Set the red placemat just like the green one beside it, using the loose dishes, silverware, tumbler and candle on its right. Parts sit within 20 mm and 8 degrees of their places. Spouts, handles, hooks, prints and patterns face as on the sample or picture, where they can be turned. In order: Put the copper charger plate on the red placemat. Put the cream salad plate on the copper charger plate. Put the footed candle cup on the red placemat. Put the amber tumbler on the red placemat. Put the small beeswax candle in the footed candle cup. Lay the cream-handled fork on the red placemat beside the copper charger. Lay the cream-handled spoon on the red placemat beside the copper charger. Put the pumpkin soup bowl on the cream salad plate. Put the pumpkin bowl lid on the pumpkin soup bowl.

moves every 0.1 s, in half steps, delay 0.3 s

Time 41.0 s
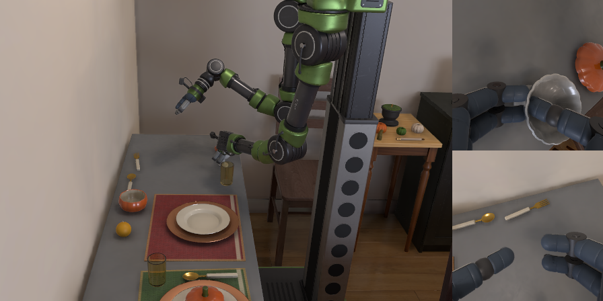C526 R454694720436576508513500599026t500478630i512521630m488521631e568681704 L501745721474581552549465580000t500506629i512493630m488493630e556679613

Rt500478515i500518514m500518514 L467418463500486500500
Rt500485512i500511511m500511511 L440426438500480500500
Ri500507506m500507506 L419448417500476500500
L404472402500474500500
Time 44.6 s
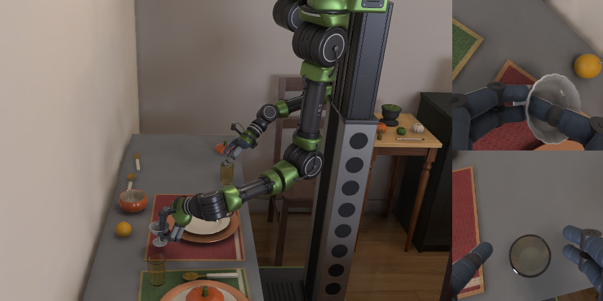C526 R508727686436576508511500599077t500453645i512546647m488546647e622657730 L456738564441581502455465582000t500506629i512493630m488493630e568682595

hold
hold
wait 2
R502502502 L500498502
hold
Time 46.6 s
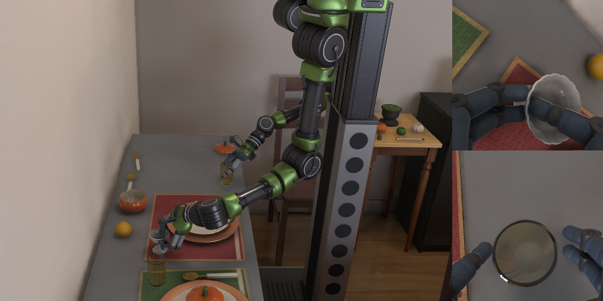C526 R508742686437577507512500599077t500453645i512546647m488546647e618661726 L456744564442581501453465581000t500506629i512493630m488493630e567681594

hold
hold
Rt500506496i500495496m500495496 Lt500496498i500504498m500504498
L500496500t500499500i500501500m500501500
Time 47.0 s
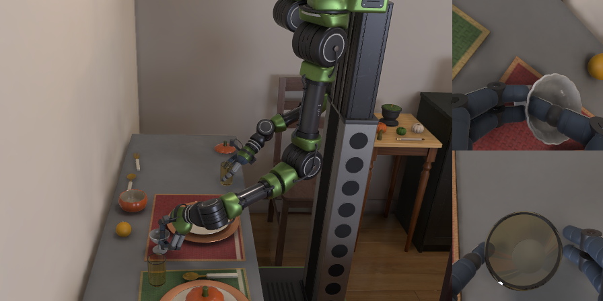C526 R508745686437577507512500599077t500453645i512546647m488546647e617662726 L456745564442581501453465581000t500506629i512493630m488493630e567681594

Rt500507494i500494494m500494494 Lt500502500i500499500m500499500
Rt500505493i500495493m500495493 L502492500t500503500i500497500m500497500
Rt500504493i500496493m500495493 L502480500t500504499i500496499m500496499
Rt500504493i500496493m500496493 L502466500t500508499i500492499m500492499
Rt500505493i500496493m500496493 L502452500t500513500i500487500m500485499
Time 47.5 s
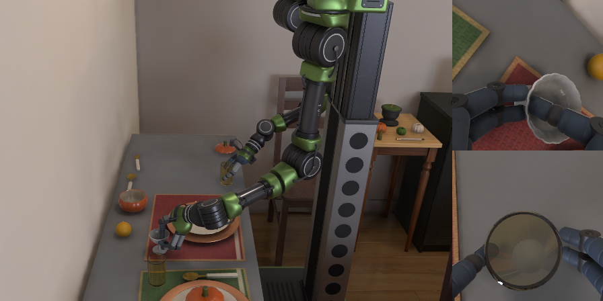C526 R508745686437577507512500599065t500459641i512540643m488541643e617662726 L456744564442581501453465581000t500508630i512493631m488492631e566681594

Rt500505495i500495495m500496495 L502446502m500486500
Rt500505497i500495497m500495497 L500450502m500491500
Rt500499500i500501500m500495499 L500458502t500503500m500498500
R500498500t500501500i500499500m500499500 L500474500m500502500
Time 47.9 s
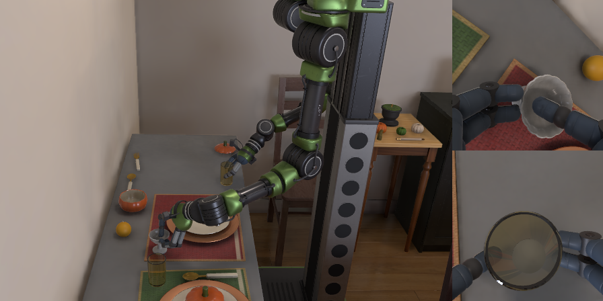C526 R508745686437577507512500599053t500464633i512534634m488534634e617662726 L456740564441581501453465581013t500515629i512485630m488484630e567682595

Rt500505498i500497499m500498499 L502486500
Rt500509497i500495499m500497499
Rt500509497i500494499m500495499
Ri500494498m500495498
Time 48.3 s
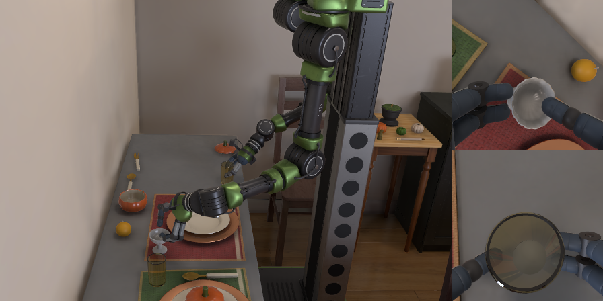C526 R508745686437577507512500599050t500465631i512533632m488531631e617662726 L456733564441581501453465581028t500523629i512478631m488477630e569682596

Rt500507497i500493497m500494498
hold
R500496500m500494498 L500494500498500500500t500505500i500496500m500496500
R500480500500498500500 L496474504494504498500t500513504i500487504m500487504
